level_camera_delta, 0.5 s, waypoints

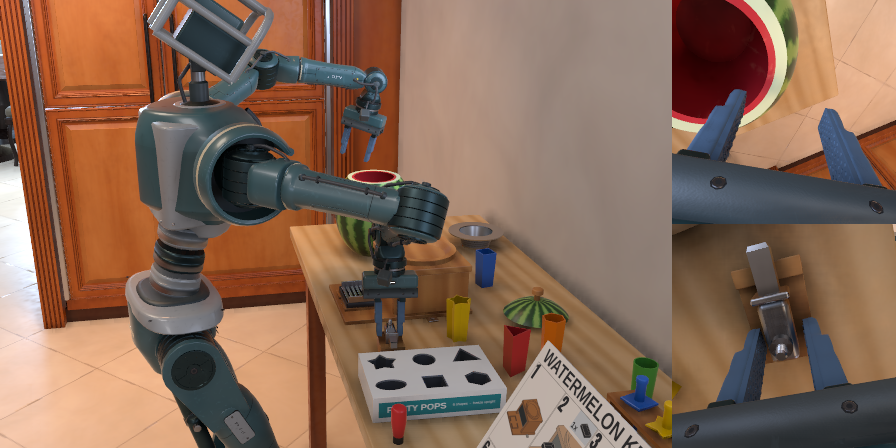R 107 704 1365, 0 99 -15, -100 0 -4, 31. L 50 476 1975, -24 97 8, -91 -26 33, 60. Base. Camera 750, 0 33 95, 100 1 0

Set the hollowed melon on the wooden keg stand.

R500490500499500500469 L508509493 B500500500
